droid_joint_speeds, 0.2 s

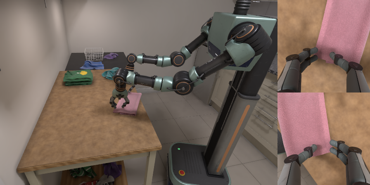R joints 39 -10 54 5 -85 13, 636 -89 44, 12 24 -96, 99 -14 8, 33, tips 0 -26 146, 12 24 146, -12 24 147. L joints 39 -7 54 8 -86 12, 640 118 44, 11 -24 -96, -99 -15 -8, 30, tips 0 24 145, 12 -23 146, -12 -24 146. Torso joints 741. Base. Camera 451 944 632, 7 -86 -50, -99 -12 5

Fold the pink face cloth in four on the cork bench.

[0.28, 0.04, -0.46, 0.02, 0.29, 0.20, 0.81, 0.000, 0.012, 0.000, 0.000, 0.000, 0.000, 0.000, -0.002, 0.000, 0.35, 0.04, -0.60, 0.02, 0.33, 0.18, 0.84, 0.000, -0.007, 0.003, 0.000, 0.007, 0.003, 0.000, 0.006, 0.003, 0.000, 0.002, 0.000, 0.00]
